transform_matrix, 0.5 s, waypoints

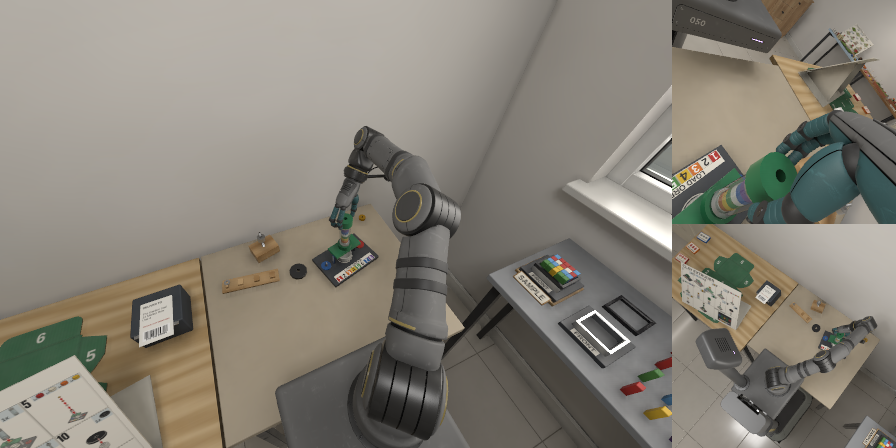R 485 -112 186, -4 1 -100, -45 89 3, 49, tips 13 9 105, 18 70 106, 3 70 105. Base. Camera 12 126 749, 62 -27 -74, -40 -92 0
matrix: -0.892 -0.450 -0.039 0.485 -0.451 0.892 0.014 -0.112 0.029 0.030 -0.999 0.186; gripper: 0.049; thumb: 0.013 0.009 0.105; index: 0.018 0.070 0.106; middle: 0.003 0.070 0.105
base: 0.000 0.000 0.000

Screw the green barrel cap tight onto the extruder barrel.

matrix: -0.898 -0.439 -0.039 0.485 -0.440 0.898 0.014 -0.112 0.029 0.030 -0.999 0.186; gripper: 0.022; thumb: 0.013 0.016 0.105; index: 0.018 0.061 0.106; middle: 0.003 0.061 0.106
